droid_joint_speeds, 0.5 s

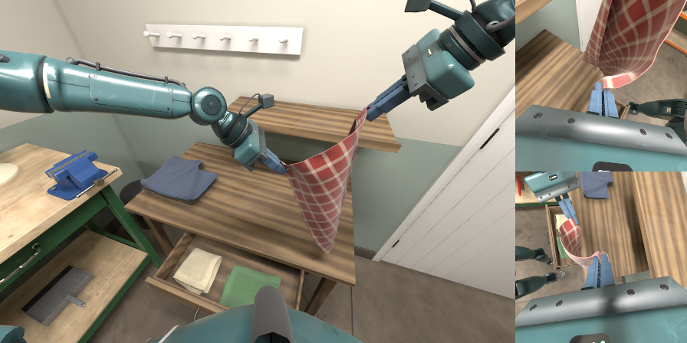R joints 128 59 -101 107 -64 71 -30, 466 -189 1296, 36 43 -83, 93 -25 27, 2. L joints 115 29 -117 101 138 -33 -40, 467 -30 1156, 7 -70 -71, -100 -9 -1, 2. Torso joints 502. Base. Head 3 40. Camera 114 5 1439, 76 4 -64, 5 -100 0

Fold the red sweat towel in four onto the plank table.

[-0.02, 0.17, 0.04, 0.21, -0.02, -0.16, 0.06, 1.00, 0.18, 0.02, 0.09, -0.18, -0.03, -0.61, -0.15, 1.00, 0.000, 0.000, 0.000, 0.000, 0.00, 0.00]
